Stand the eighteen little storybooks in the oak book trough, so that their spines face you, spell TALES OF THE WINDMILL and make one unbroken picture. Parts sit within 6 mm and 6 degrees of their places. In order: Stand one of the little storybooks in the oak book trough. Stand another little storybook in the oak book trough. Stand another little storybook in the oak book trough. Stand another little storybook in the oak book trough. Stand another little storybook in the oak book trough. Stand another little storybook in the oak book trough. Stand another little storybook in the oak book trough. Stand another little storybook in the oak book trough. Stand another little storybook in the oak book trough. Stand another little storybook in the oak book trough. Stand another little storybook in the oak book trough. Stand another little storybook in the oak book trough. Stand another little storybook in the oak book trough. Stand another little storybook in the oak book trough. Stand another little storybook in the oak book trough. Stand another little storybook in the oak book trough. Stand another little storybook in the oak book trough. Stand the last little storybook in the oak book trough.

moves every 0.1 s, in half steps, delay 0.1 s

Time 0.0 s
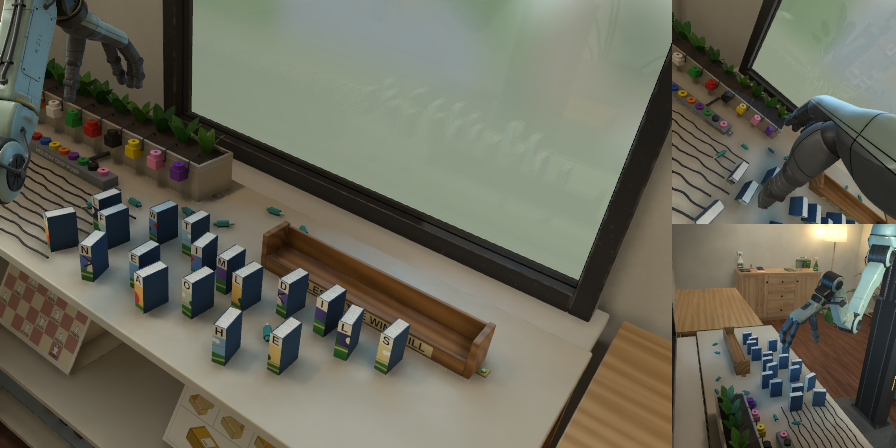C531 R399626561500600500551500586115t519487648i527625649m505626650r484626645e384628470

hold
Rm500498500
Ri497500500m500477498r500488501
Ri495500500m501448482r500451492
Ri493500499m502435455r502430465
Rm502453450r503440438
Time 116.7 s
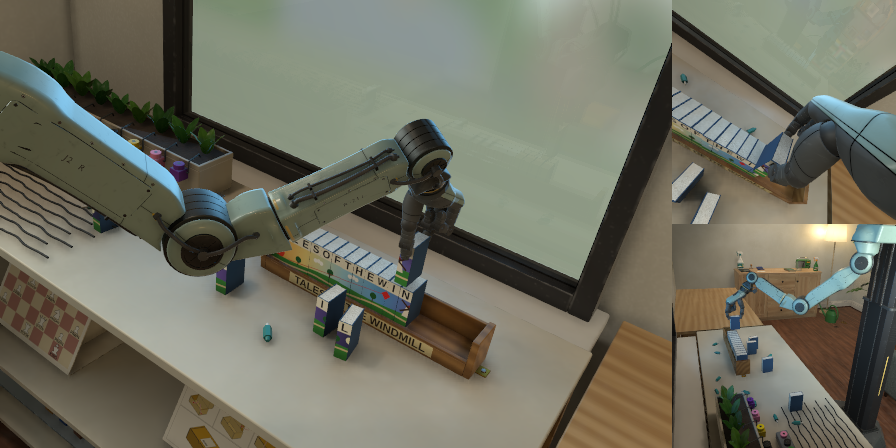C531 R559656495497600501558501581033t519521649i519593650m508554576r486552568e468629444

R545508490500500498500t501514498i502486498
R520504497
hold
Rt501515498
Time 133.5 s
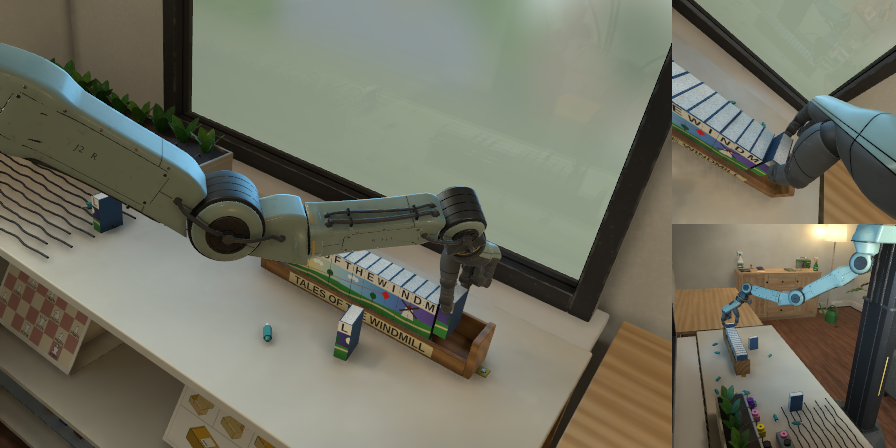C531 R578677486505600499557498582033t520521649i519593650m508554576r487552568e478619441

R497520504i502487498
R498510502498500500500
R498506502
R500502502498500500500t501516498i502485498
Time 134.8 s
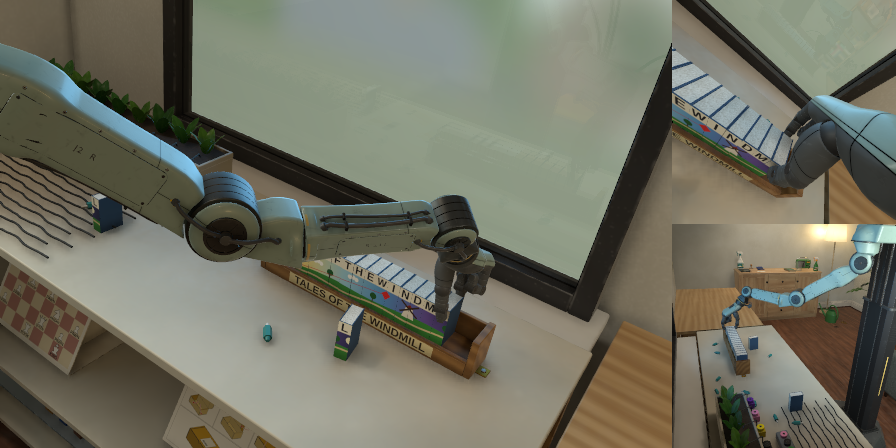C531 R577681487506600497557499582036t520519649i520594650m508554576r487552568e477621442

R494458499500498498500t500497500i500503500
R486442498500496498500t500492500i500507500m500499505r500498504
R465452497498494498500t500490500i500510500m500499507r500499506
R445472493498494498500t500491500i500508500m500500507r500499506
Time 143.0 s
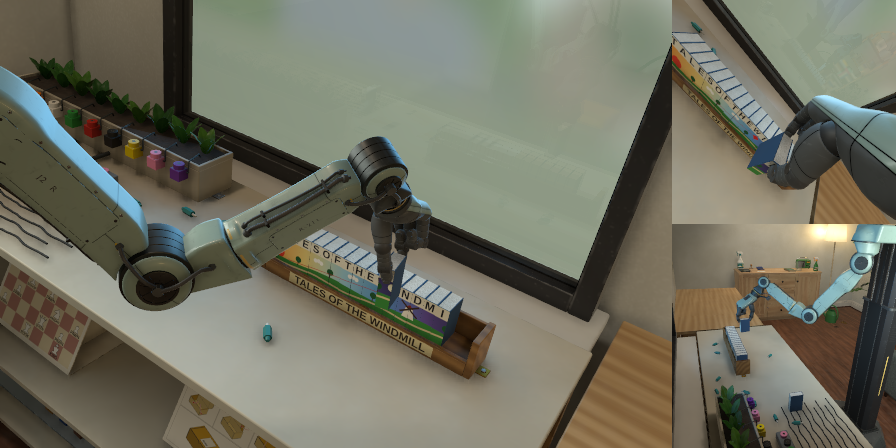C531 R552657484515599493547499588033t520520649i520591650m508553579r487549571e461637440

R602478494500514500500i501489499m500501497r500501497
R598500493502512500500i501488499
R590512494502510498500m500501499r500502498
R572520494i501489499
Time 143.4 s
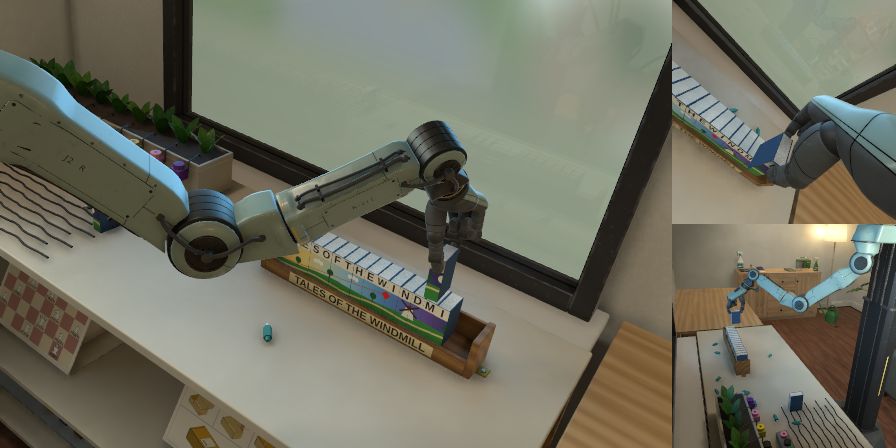C531 R573654482513599492555500583034t519519649i519591650m508554576r487551568e475622441

R554520497501504496500t500510499i501491499
R532516498502504498500t500508499i501492499
R512508498500502498500t500506499i501494499m500500501r500499501
Ri501495499m500500502r500499502
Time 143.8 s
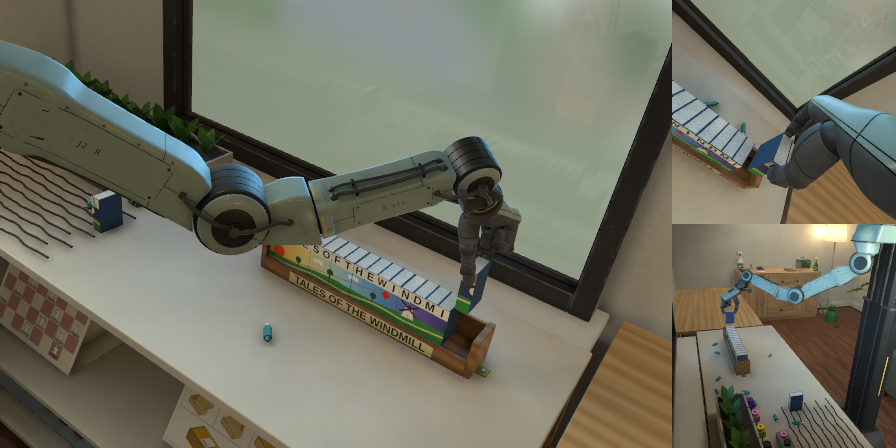C531 R583657482513599492558499582035t519519649i519591650m508554576r487552567e480616441

Rm500499503r500499503
Rt501511499i501490499
R500508502502500500500t501517498i502483497
R500520500506500503500t502523496i503477495m500501499
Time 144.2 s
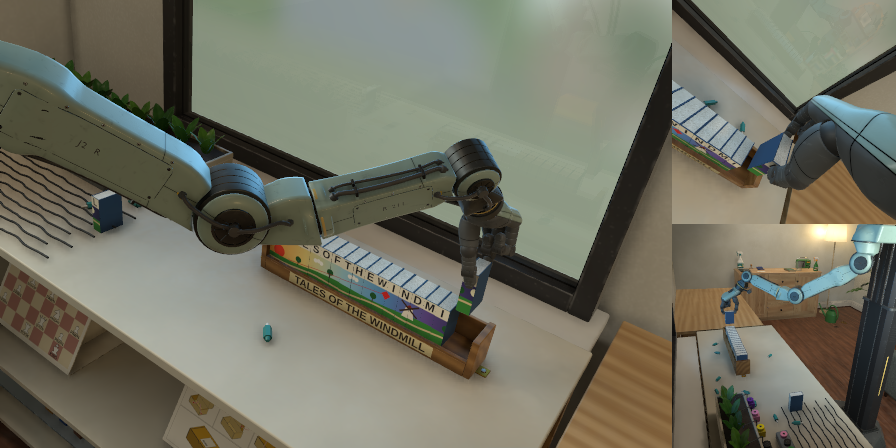C531 R583657482514599492558499582034t519519648i520592650m508553579r487551570e480616441

R500540500i503478496m500501498r500500498
R500558500502500502500t501520497i502480497
R498566502502500500500t501519497i502481497m500500498r500501498
R499564504t501518498i502482497
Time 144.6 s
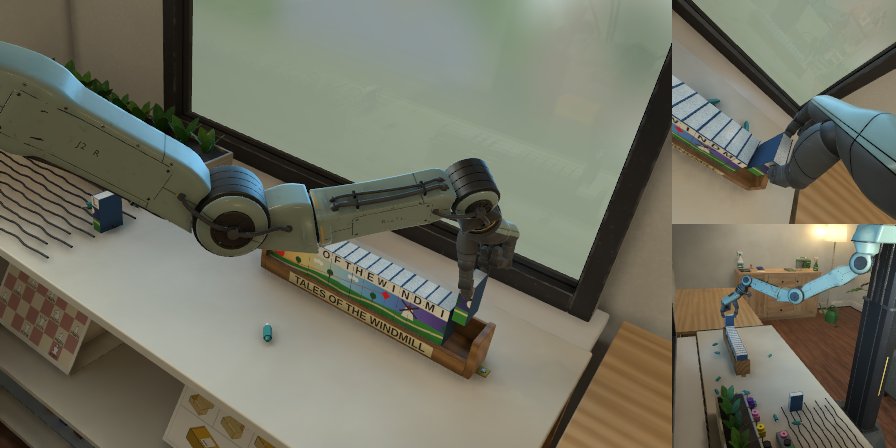C531 R583668482511599495558497582034t519520649i520591650m508554577r487551568e479617440

R497554504502500498500t501516498i502484497
R497540504t501514498i502487498
R496528503t501512498i501489498
R497516504t501510499i501490499
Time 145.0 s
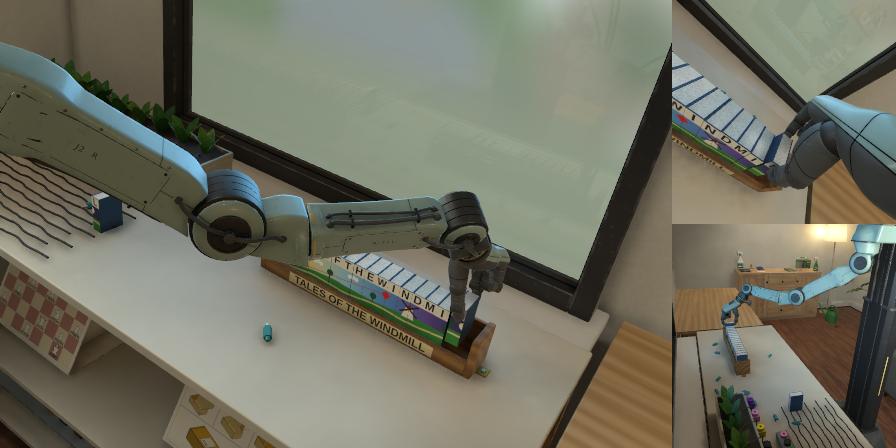C531 R583678483512599496558496582034t519519649i520591650m508554576r487552568e478619440

R498510502500500500500
R500506502498500502500t501514498i502488498
Ri502487498
hold
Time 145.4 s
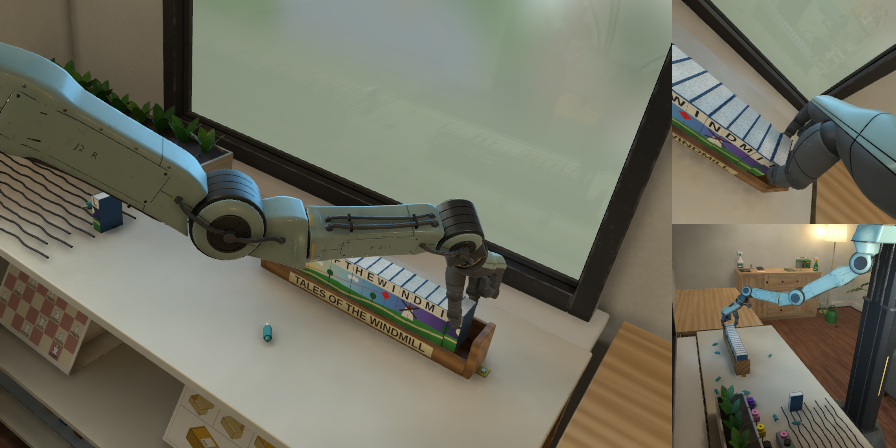C531 R583681483512599495558497582034t519519649i520591650m508554576r487552568e479618441

Rt501515498i501486498
Rt501516498
Rt501515498
R498500500498500498500t501507499i501493499
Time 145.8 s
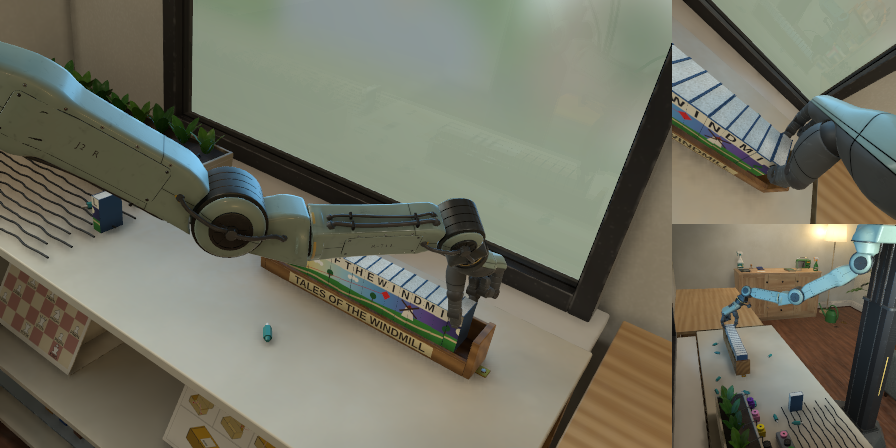C531 R583681484511599495558497582034t519519649i520591650m508554576r487552568e479618441

R496502501t500499500i501500500
R496502501498500498500i501501500
Rt500499500i500501500
R500492500
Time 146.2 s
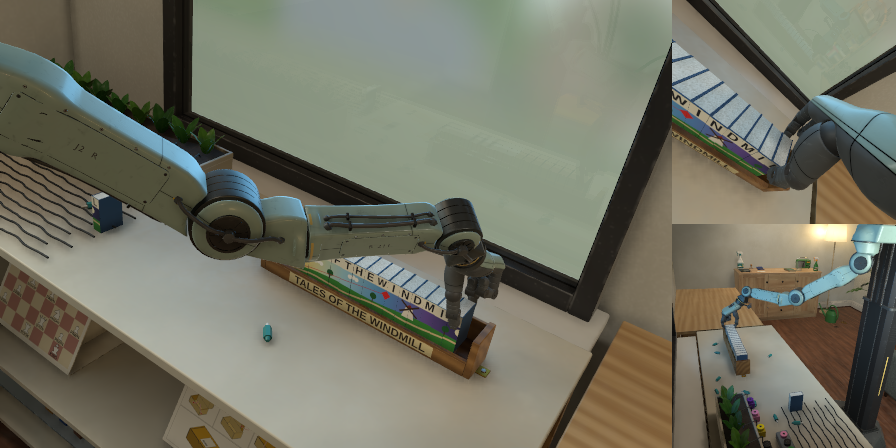C531 R582681483512599494558498582036t519518649i520592650m508554576r487552568e478619441

R500484500t500499500i500501500
R494468503t500495500i500506500m500500501r500499501
R485450506t500491500i500509500m500499506r500498505
R464454517t500490500i499511500m500498509r500499506
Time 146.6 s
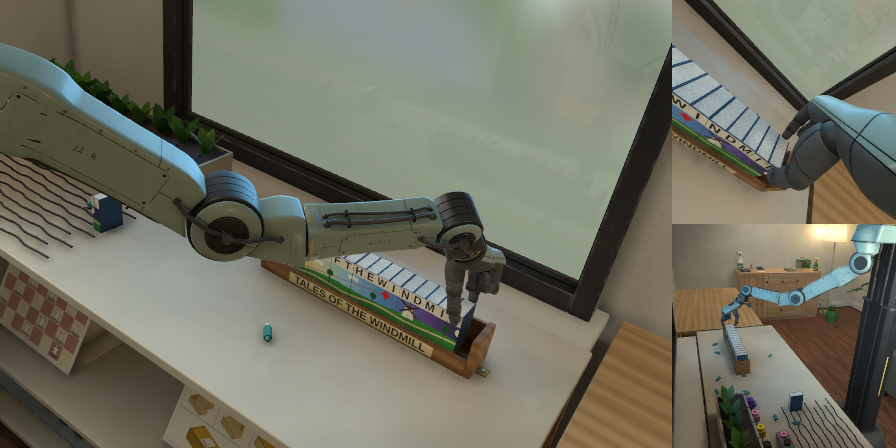C531 R582676484513599494558498582041t519515649i520596650m508554577r487551568e476621441

R439476528500500500500t500494500m500498509r500499506
R422494535i500503500m500500507r500499506
R410500538498500500500m500501505r500498505
R403502543498502500500r500499504
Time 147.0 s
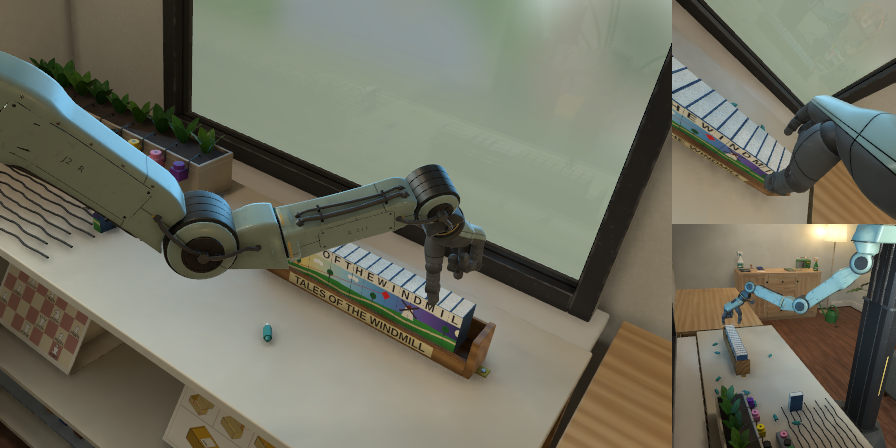C531 R570671489514599494558497582052t519507649i519605650m508551586r487550575e467631443

R399504546498502500500
R399504546
R399504546498500500500
R399506546
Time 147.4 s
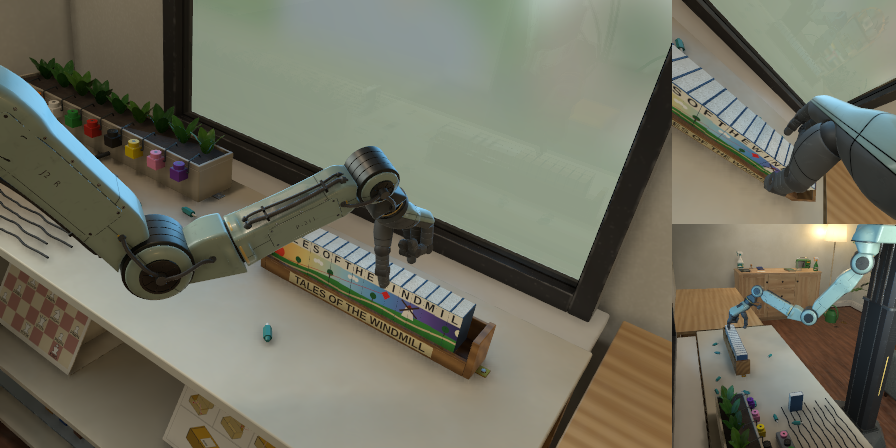C531 R546671499515599492559498581053t519507649i520605650m508553589r487549579e447646445

R399506546498500500500
R399506546
R397506546498502500500
R399506544
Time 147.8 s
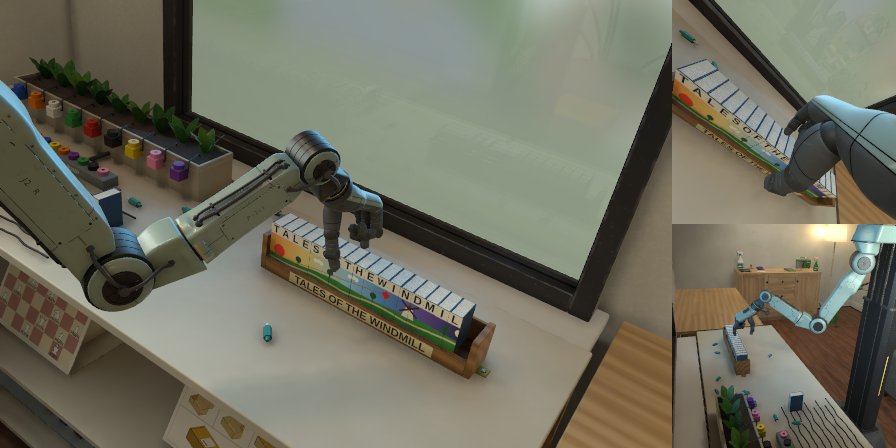C531 R524672509516598491559498581053t519507649i520605650m508553589r487549579e432653446

R401506543498500500500
R399506546498500500500
R399506546498500500500
R399506546498500500500
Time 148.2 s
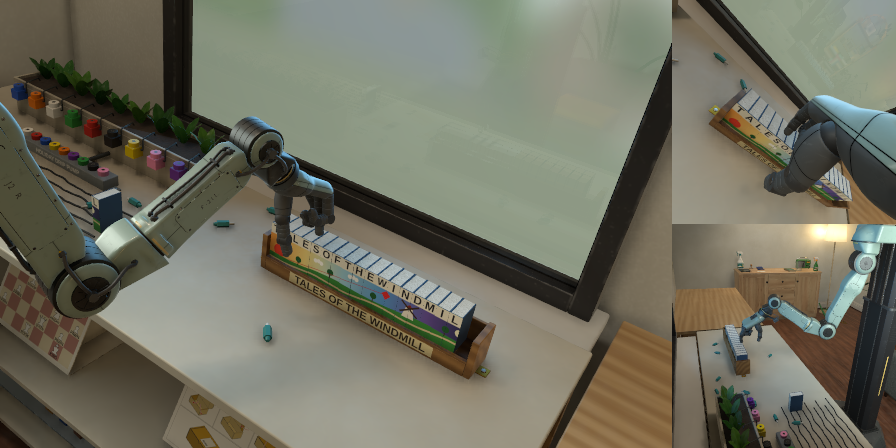C531 R504673517516598490560498580053t519507649i520605650m508553589r487549579e423656446

R401508543498502500500
R401508543498502500500
R401506543
R401506543498500498500
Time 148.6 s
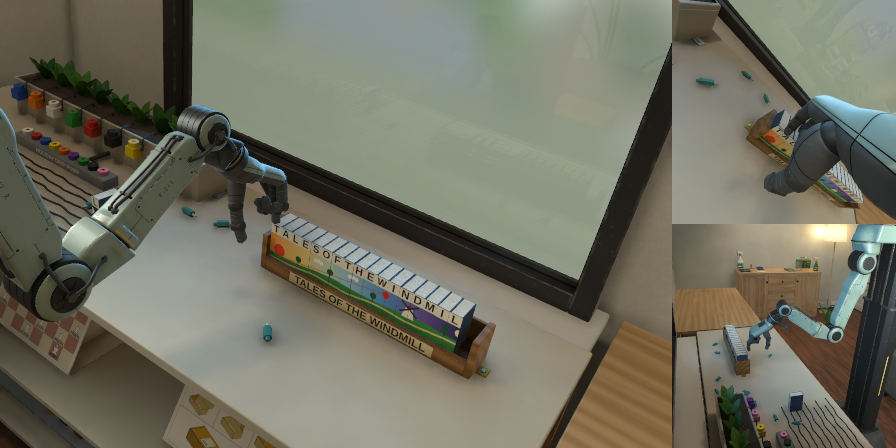C531 R479674528517598488561499579053t519507649i520605650m508553589r487549579e411659446

R401506543
R401508545
R401508545498500500500
R401508543498502500500
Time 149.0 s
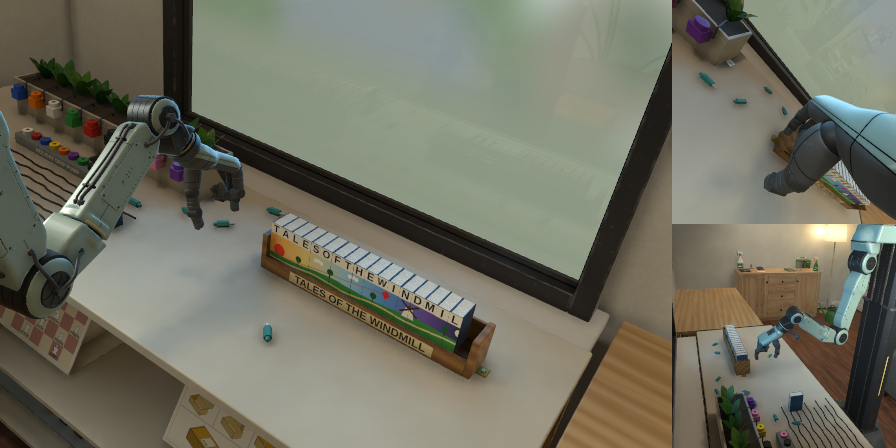C531 R457676538519597487561499579053t519507649i520605650m508553589r487549579e404659448

R401508543
R401508543498500500500
R401506545
R401508545500500500500
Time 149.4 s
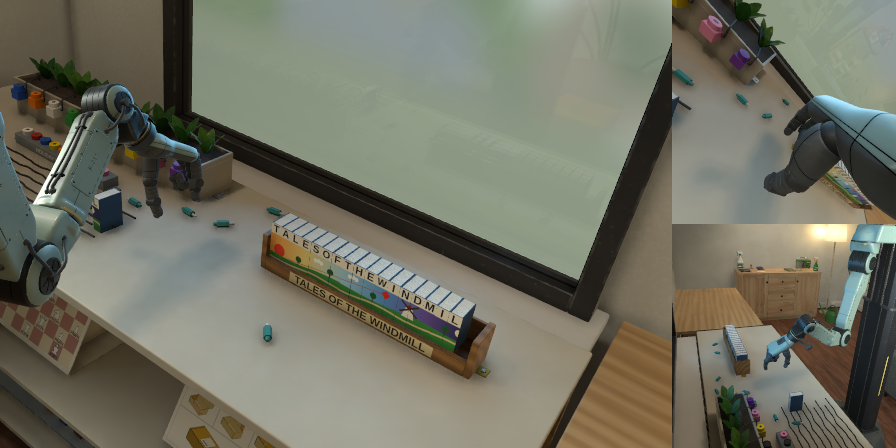C531 R438678546520597485562499579053t519507649i520605650m508553589r487549579e400658451

R401510545500502500500
R401510543498502500500
R405510541
R411510540
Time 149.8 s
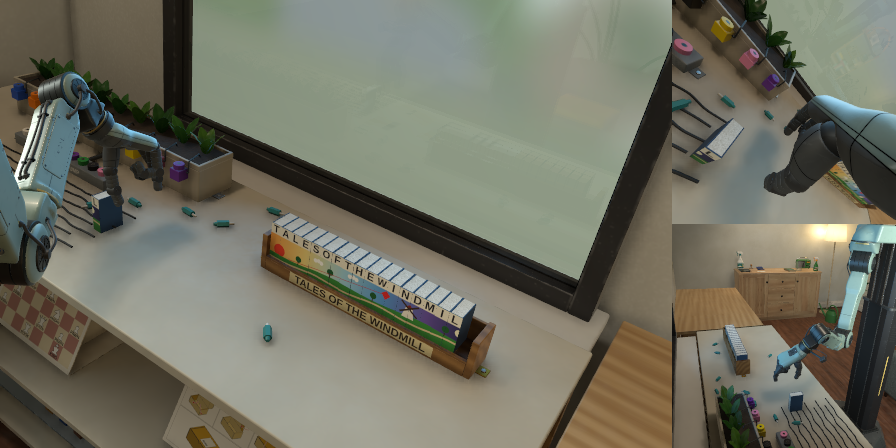C531 R416680556520597484563500578053t519507649i520605650m508553589r487549579e394656459

R430510532500500500500
R452506520
R477504509
hold
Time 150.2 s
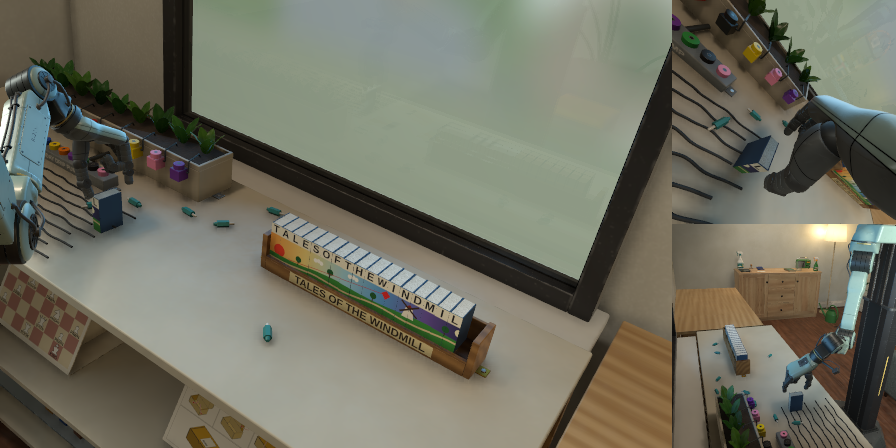C531 R400682563521596484563499578053t519507649i520605650m508553589r487549579e388652466

hold
hold
R500522500500498500500t501502500
R500540500t501506500i500496500
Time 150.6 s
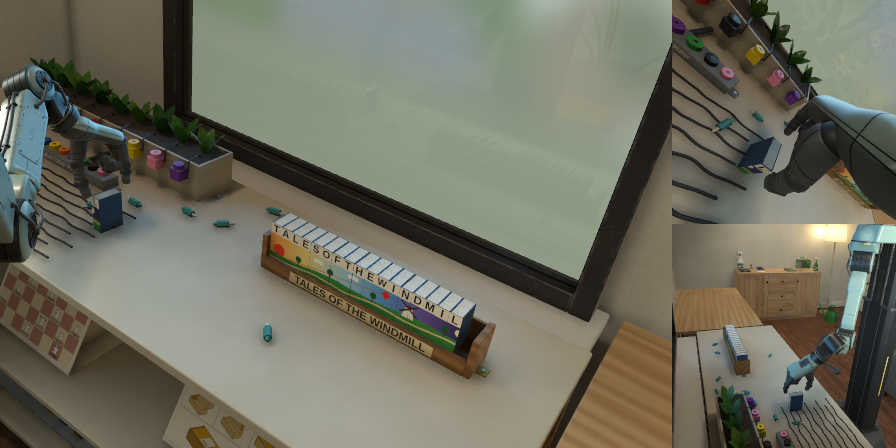C531 R399682563521597484563499578053t519507649i520605650m508553589r487549579e388653465

R500538498500498500500t500509500i500493500
R500522500t500511500i500490500
R500510500t500510500i500489500
Ri500493499m500500499
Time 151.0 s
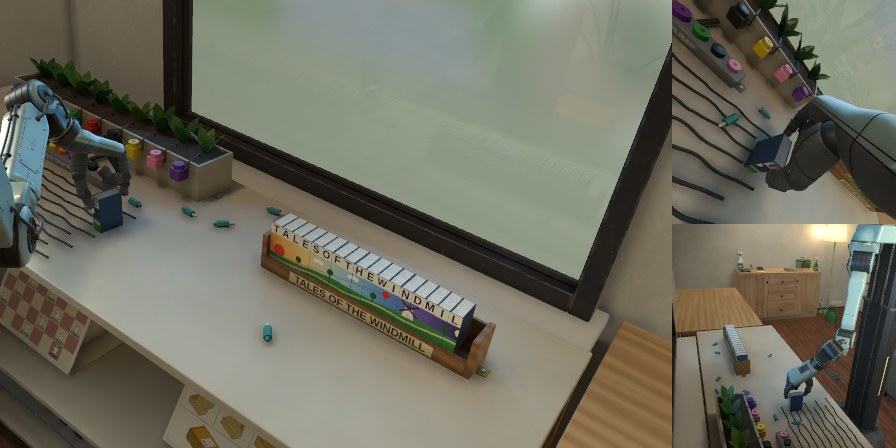C531 R399689563521596484562500579041t519515649i520598650m508553589r487549579e388653464

Rt501518497i502483497m500500496r500500497
R502496500t502530493i504471493
R502480500t503534492i504469493m500500496r500500496
R502458500t503535491i504465491m500500496r500500497
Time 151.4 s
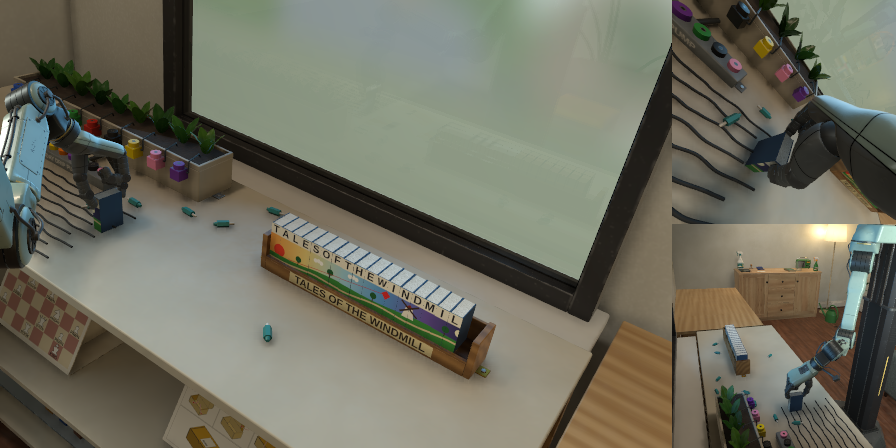C531 R399689563521597484562500579032t519522648i520592650m508553586r487549577e388653464

R511434494t503532492i504468492m500500496r500500497
R526420486t502528494i503472494m500500496r500500497
R553428475t501523495i503477496m500500496r500501497
R578444465t501519497i502481497r500501497
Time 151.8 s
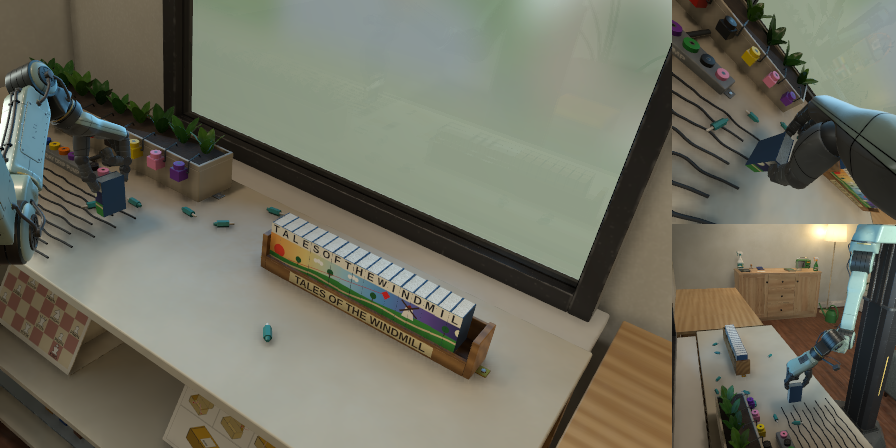C531 R402676562521597485562499579032t520522649i520592650m508553581r487549573e389653466

R591460460t501515498i502485498m500500497r500501497
R595468459t501512498i502487498m500501497r500501497
R595474457498498500500t501512499i502489499
R595476455r500501498
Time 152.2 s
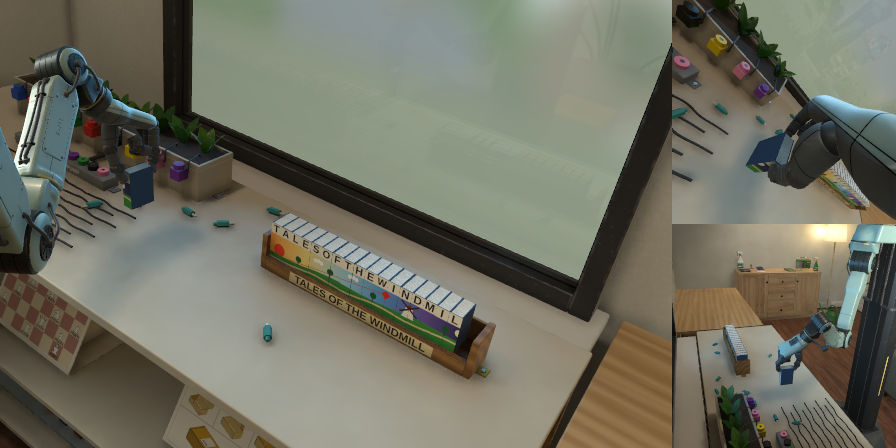C531 R423666552520597485561500579033t519521649i519593650m508553577r487550569e397655461

R595480455t501515498i502485498r500501499
R597484457t501517497i502483497
R597484457
R597484457
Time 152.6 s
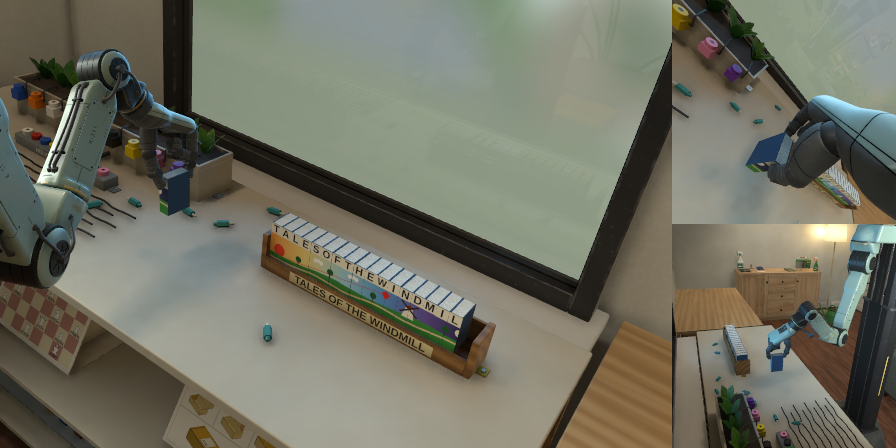C531 R445661543520597484561500580033t520521649i520592650m508554576r487551568e405656457

R597486455
R597488455
R597490457502498500500
R597490457
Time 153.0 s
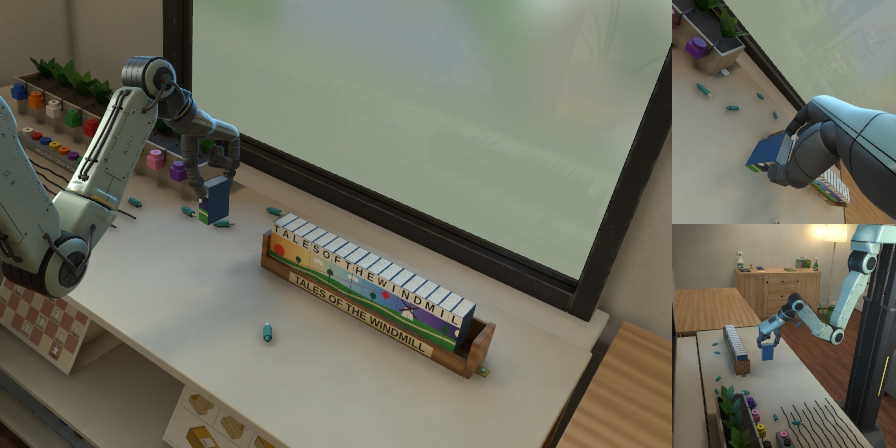C531 R466659533520597484560500580033t519521649i520592650m508554576r487551568e413656454

R597492455
R597492457
R597492457
R597494455
